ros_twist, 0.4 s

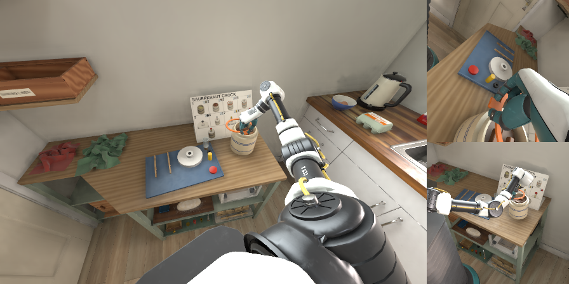R 452 -490 1015, 1 4 -100, 33 94 4, 7, tips 15 31 124, 15 61 125, 6 44 63, -10 42 56, -22 41 51. Base. Head -32 46. Camera 61 -49 1535, 59 -36 -72, -53 -85 0

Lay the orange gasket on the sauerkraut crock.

twist: {linear: {x: -0.035, y: -0.059, z: -0.029}, angular: {x: 0.00, y: -0.01, z: -0.09}}
gripper: {position: 0.000}
thumb: {thumb_x: 0.000, thumb_y: 0.000, thumb_z: 0.000}
index: {index_x: 0.000, index_y: 0.000, index_z: 0.000}
middle: {middle_x: 0.000, middle_y: 0.000, middle_z: 0.000}
ring: {ring_x: 0.000, ring_y: 0.000, ring_z: 0.000}
little: {little_x: 0.000, little_y: 0.000, little_z: 0.000}
cmd_vel: {linear: {x: 0.000, y: 0.000}, angular: {z: 0.000}}
head: {pan: 0.00, tilt: 0.00}
